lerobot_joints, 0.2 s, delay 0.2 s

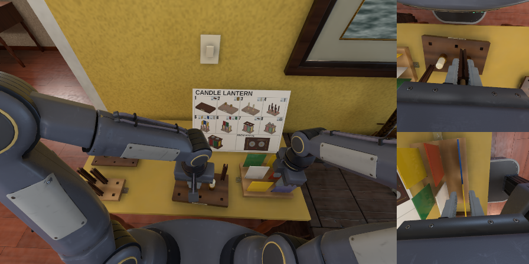R joints 7 4 1 130 -27 48 -77, 308 -265 954, 0 0 -100, -100 0 0, 22. L joints -31 22 17 125 -26 52 64, 269 26 969, 0 1 -100, 5 100 1, 16. Torso joints 520. Base. Camera 48 3 1527, 62 3 -78, 5 -100 0
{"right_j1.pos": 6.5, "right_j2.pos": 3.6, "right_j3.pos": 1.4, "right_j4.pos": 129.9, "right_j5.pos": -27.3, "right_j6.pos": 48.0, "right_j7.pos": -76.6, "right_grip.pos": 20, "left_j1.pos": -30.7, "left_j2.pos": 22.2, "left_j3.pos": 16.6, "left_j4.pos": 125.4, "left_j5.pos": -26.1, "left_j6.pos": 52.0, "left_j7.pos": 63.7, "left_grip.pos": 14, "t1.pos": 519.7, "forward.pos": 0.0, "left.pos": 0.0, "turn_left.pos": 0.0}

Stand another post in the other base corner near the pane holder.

{"right_j1.pos": 6.6, "right_j2.pos": 3.6, "right_j3.pos": 1.4, "right_j4.pos": 129.9, "right_j5.pos": -27.2, "right_j6.pos": 48.0, "right_j7.pos": -76.7, "right_grip.pos": 20, "left_j1.pos": -40.8, "left_j2.pos": 35.4, "left_j3.pos": 17.7, "left_j4.pos": 112.4, "left_j5.pos": -26.2, "left_j6.pos": 54.3, "left_j7.pos": 72.4, "left_grip.pos": 6, "t1.pos": 519.7, "forward.pos": 0.1, "left.pos": 0.0, "turn_left.pos": 0.0}
